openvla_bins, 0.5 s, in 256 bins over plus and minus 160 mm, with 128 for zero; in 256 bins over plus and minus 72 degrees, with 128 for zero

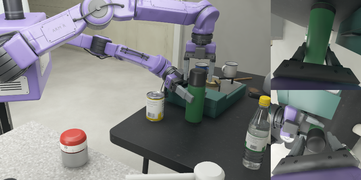R 217 -45 942, 0 92 40, 97 10 -23, 72. L 218 21 966, 58 56 -59, 80 -24 55, 59. Camera 1118, 0 -92 -40

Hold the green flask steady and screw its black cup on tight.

129 129 128 128 52 95 194 128 128 128 128 128 128 134
